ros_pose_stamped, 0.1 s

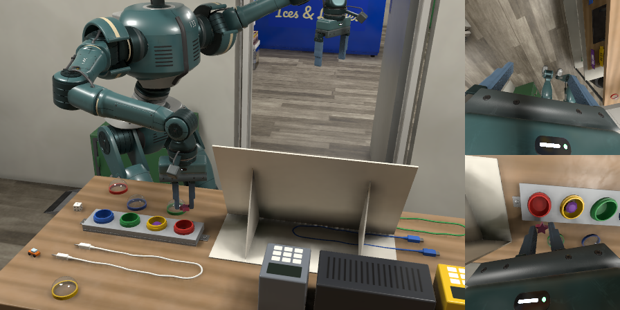R 542 -320 851, -1 1 -100, -62 -78 0, 24. L 500 290 1095, 0 0 -100, 0 -100 0, 110. Base. Camera 1387 -964 1492, -65 62 -43, 69 73 1
right_pose: {position: {x: 0.5421, y: -0.3200, z: 0.8513}, orientation: {x: -0.944, y: 0.331, z: 0.008, w: 0.000}}
right_gripper: {position: 0.0239}
left_pose: {position: {x: 0.4997, y: 0.2899, z: 1.0949}, orientation: {x: -1.000, y: -0.001, z: 0.000, w: 0.000}}
left_gripper: {position: 0.1100}
base: {forward: 0.0000, left: 0.0000, turn_left: 0.000}

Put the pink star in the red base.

right_pose: {position: {x: 0.5631, y: -0.3438, z: 0.8433}, orientation: {x: -0.944, y: 0.331, z: 0.003, w: -0.002}}
right_gripper: {position: 0.0226}
left_pose: {position: {x: 0.4996, y: 0.2901, z: 1.0949}, orientation: {x: -1.000, y: -0.001, z: 0.000, w: 0.000}}
base: {forward: 0.0002, left: 0.0000, turn_left: 0.000}
